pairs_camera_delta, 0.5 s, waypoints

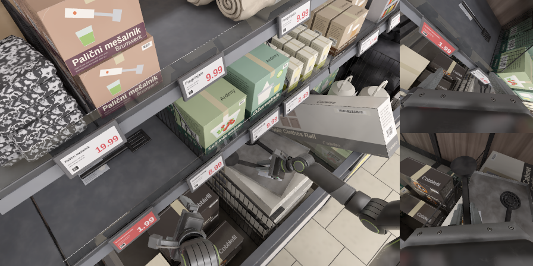R 259 145 1261, -65 14 75, 29 -86 41, 17. L -62 239 798, -30 -12 95, 32 -95 -2, 110. Camera 2039, -6 -58 -81

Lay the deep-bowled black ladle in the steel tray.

R: position x=+20 y=-6 z=+74 rotation rx=-7.0 ry=+9.3 rz=+14.5 grip=-17 | L: position x=+0 y=+0 z=+0
